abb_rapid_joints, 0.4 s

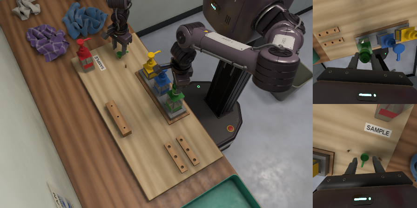R joints 100 56 -124 109 -59 -8 120, 452 -269 95, 12 0 -99, 35 -94 4, 46. L joints 121 32 -118 125 -66 15 160, 376 106 230, 0 0 -100, -34 -94 0, 36. Torso joints 788. Base. Camera 770 558 1168, -26 -40 -88, -86 50 3
T_ROB_R: MoveAbsJ [99.6,55.8,-124.4,108.8,-58.8,-8.3,119.8], vmax, fine, tool0;
T_ROB_R: g_MoveTo 46.3;
T_ROB_L: MoveAbsJ [121.1,31.8,-118.3,124.9,-66.1,15.3,160.0], vmax, fine, tool0;
T_ROB_L: g_MoveTo 35.9;
Set_torso [788.3];
Set_base [0.0,0.0,0.0];

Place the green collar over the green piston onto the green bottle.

T_ROB_R: MoveAbsJ [99.7,55.9,-124.4,108.9,-58.9,-8.3,119.8], vmax, fine, tool0;
T_ROB_L: MoveAbsJ [118.6,30.6,-121.1,124.1,-63.3,11.5,159.9], vmax, fine, tool0;
T_ROB_L: g_MoveTo 30.5;
Set_base [-0.1,0.1,0.0];
